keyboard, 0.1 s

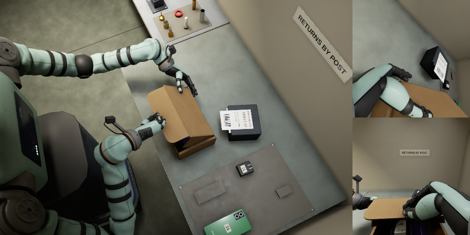R -89 819 344, 13 64 76, 98 -21 2, 0, tips 12 35 104, 18 42 105, 3 41 105. L 14 919 481, 30 9 -95, -62 -74 -27, 78, tips 15 5 104, 18 -86 105, 4 -86 105. Base. Camera 1019, -3 92 38, 100 3 0

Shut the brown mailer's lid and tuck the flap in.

R> a5 f6 w11 q2 l1 L> x3
